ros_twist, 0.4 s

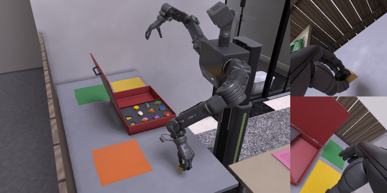R 353 -380 438, 0 0 -100, 100 0 0, 81, tips 13 -10 103, 18 89 104, 3 89 105, -11 90 102, -24 88 86. L 469 449 62, 0 0 -100, 25 -97 0, 20, tips 13 -23 104, 20 -55 105, 5 -55 105, -8 -35 48, -18 -35 43. Base. Camera 860 1223 951, -22 -83 -51, -96 27 -2

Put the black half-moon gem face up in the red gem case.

right_twist: {linear: {x: 0.000, y: 0.000, z: 0.000}, angular: {x: 0.00, y: 0.00, z: 0.00}}
right_gripper: {position: 0.081}
right_thumb: {thumb_x: 0.000, thumb_y: 0.000, thumb_z: 0.000}
right_index: {index_x: 0.000, index_y: 0.000, index_z: 0.000}
right_middle: {middle_x: 0.000, middle_y: 0.000, middle_z: 0.000}
right_ring: {ring_x: 0.000, ring_y: 0.000, ring_z: 0.000}
right_little: {little_x: 0.000, little_y: 0.000, little_z: 0.000}
left_twist: {linear: {x: 0.035, y: -0.107, z: 0.048}, angular: {x: -0.01, y: 0.02, z: -0.63}}
left_gripper: {position: 0.005}
left_thumb: {thumb_x: 0.000, thumb_y: 0.000, thumb_z: 0.000}
left_index: {index_x: 0.000, index_y: 0.000, index_z: 0.000}
left_middle: {middle_x: 0.000, middle_y: 0.000, middle_z: 0.000}
left_ring: {ring_x: 0.000, ring_y: -0.004, ring_z: -0.004}
left_little: {little_x: 0.000, little_y: 0.000, little_z: 0.000}
cmd_vel: {linear: {x: 0.000, y: 0.000}, angular: {z: 0.000}}
